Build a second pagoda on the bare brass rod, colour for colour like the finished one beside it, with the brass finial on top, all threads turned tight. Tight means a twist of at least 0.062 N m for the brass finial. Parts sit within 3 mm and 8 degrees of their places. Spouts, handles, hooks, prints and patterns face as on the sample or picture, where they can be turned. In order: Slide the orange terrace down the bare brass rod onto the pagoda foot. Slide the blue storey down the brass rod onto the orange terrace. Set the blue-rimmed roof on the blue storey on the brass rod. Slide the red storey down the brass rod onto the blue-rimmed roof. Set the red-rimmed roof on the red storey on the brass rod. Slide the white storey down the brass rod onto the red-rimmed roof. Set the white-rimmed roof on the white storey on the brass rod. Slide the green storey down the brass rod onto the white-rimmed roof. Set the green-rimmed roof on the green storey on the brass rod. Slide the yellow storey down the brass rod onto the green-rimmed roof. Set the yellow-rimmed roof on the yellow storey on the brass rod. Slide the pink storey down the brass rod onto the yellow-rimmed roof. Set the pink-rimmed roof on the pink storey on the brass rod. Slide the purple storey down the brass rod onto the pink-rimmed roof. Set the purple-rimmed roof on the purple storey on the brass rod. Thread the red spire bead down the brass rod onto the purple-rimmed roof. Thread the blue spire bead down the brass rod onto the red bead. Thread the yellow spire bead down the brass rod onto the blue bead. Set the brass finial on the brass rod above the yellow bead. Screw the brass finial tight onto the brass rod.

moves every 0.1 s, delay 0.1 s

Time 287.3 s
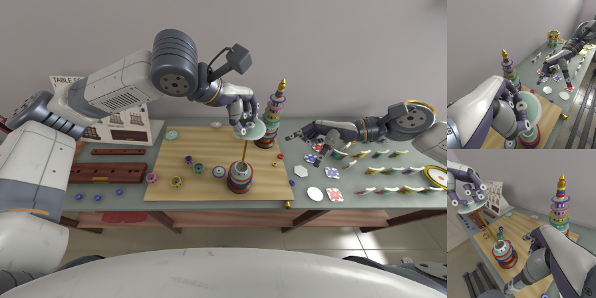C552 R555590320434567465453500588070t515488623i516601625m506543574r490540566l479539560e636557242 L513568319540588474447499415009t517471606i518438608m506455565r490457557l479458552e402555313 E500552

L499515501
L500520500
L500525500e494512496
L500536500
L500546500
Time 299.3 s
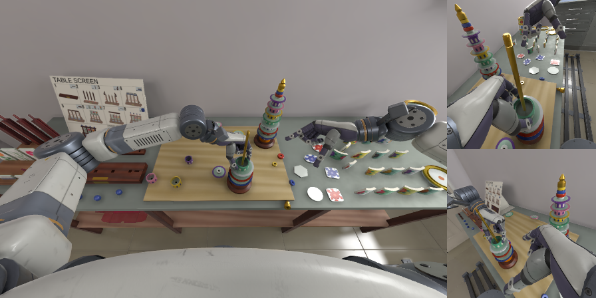C552 R555590320434567465453500588070t515488623i516601625m506543574r490540566l479539560e636557242 L512609320529588463421500438026t514482624i515427625m506455563r490457556l478459551e398578306 E500552

Ll500499500
Lt501490499i501508500
Lt501503502i500494502m500500503r500501501
Lt501515502i500479501m500501507r500501502l500501501
Lt500526499i500473499m500502508r500501505l501502505
Lt501521498m500501508r500502508l501502507
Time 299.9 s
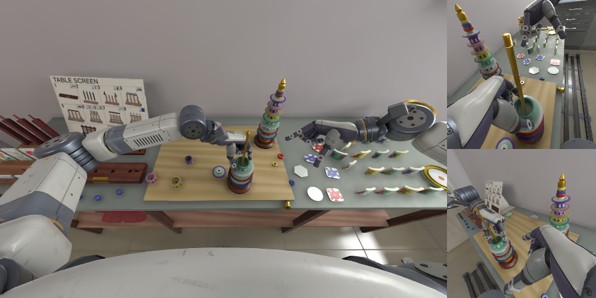C552 R555590320434567465453500588070t515488623i516601625m506543574r490540566l479539560e636557242 L512609320529588463421500438042t515492627i515412627m506456568r490458557l478459552e398578306 E500552

Lt500516497i500487497m500500505l500501503
Lr500499503l500500502
Lr500500502l500500502
L500499501t500494501i500506501l501501503
L497497505t500485501i500512501
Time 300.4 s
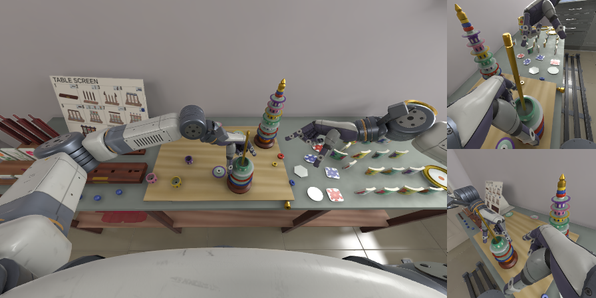C552 R555590320434567465453500588070t515488623i516601625m506543574r490540566l479539560e636557242 L512609320529588463421500438071t515512623i515395624m506457574r490459565l478460558e398578306 E500552

L491495511t500485499i500512501
L481491522500499500500t500488494i500508498
L473490531500496500500t500489488i500509489
L465496534500490500500t501489485i501512482
L461504532500484500500t501489488i501510485e473494482
